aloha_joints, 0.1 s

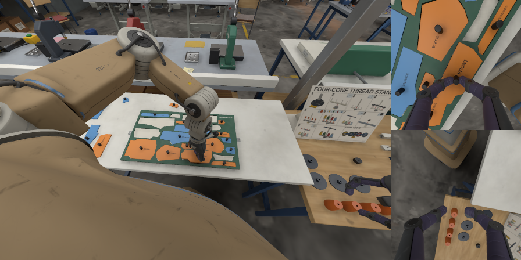R joints 118 55 -122 121 -75 9 120, 328 -359 180, 0 1 -100, 84 54 0, 34, tips 0 -26 146, 0 25 146. L joints 88 13 -115 110 -67 -10 -122, 296 137 48, -1 0 -100, -61 -79 1, 8, tips 0 13 146, 0 -11 146. Torso joints 566. Base. Head 28 56. Camera 81 31 603, 49 26 -83, 47 -88 0
[1.538, 0.224, -2.001, 1.918, -1.167, -0.176, -2.135, 0.06, 0.000, 0.013, 0.146, 0.000, -0.011, 0.146, 2.065, 0.964, -2.122, 2.106, -1.307, 0.160, 2.090, 0.27, 0.000, -0.026, 0.146, 0.000, 0.025, 0.146, 0.566, 0.000, 0.000, 0.000, 0.488, 0.978]

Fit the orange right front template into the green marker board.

[1.515, 0.224, -2.012, 1.898, -1.150, -0.201, -2.152, 0.00, 0.000, 0.003, 0.142, 0.000, 0.004, 0.140, 2.065, 0.965, -2.123, 2.104, -1.307, 0.160, 2.087, 0.27, 0.000, -0.026, 0.145, 0.000, 0.026, 0.146, 0.566, 0.000, 0.000, 0.000, 0.487, 0.978]
